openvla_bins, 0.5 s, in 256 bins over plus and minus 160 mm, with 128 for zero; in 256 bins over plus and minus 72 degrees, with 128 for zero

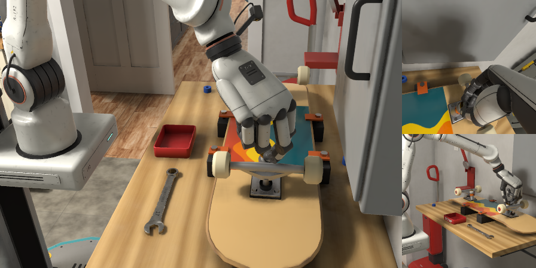R 126 22 817, 11 77 63, 60 46 -66, 11, tips 22 50 177, 34 81 178, 9 83 179, -14 57 93, -30 55 84. Base. Camera 573, -4 -87 -50

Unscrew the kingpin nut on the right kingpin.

128 128 128 125 98 102 0 129 142 123 127 121 125 128 120 125 128 129 122 129 129 122 128 128 128
